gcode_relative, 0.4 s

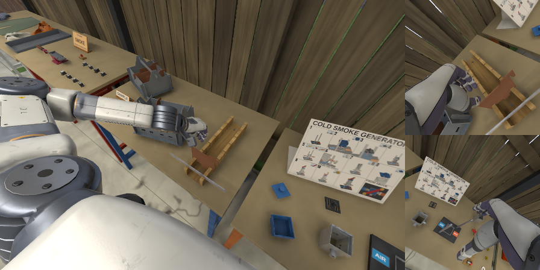R 362 -468 508, 0 0 -100, 100 0 0, 96, tips 15 -12 123, 21 106 124, 4 106 125, -13 107 122, -28 104 102. L 450 280 188, 6 1 -100, -96 28 -5, 19, tips 15 -30 125, 21 -63 126, 4 -63 125, -13 -63 122, -27 -65 109. Head 33 50. Camera 114 42 717, 54 35 -77, 54 -84 0

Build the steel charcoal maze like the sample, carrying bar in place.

T2 G91 G1 X-5.7 Y-25.4 Z-45.2 A-1.3 B0.1 C6.4 S18.9
